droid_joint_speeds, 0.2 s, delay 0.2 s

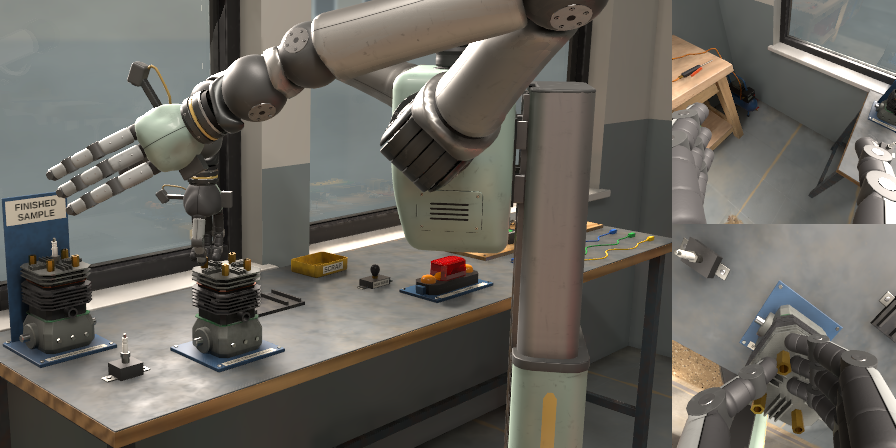R joints 115 35 -125 101 -67 15 -120, 551 -222 204, 1 0 -100, 7 -100 0, 9, tips 0 -14 144, 23 10 145, 0 12 147, -23 8 145. L joints 42 139 -42 142 -12 -1 -146, 470 420 470, 86 -7 -50, -8 -100 0, 126, tips 0 76 145, 23 -74 147, 0 -74 147, -23 -74 147. Torso joints 768. Base. Camera -1 1462 661, 16 -96 -22, -99 -17 1

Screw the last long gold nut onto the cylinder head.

[-0.20, 0.07, 0.29, -0.04, -0.24, -0.12, 1.95, 1.00, 0.000, 0.000, 0.000, 0.000, 0.000, 0.000, 0.000, 0.000, 0.000, 0.000, 0.000, 0.000, 0.00, 0.00, 0.00, 0.00, 0.00, 0.00, 0.00, 0.00, 0.000, 0.000, 0.000, 0.000, 0.000, 0.000, 0.000, 0.000, 0.000, 0.000, 0.000, 0.000, 0.000, 0.000, 0.000, 0.00]
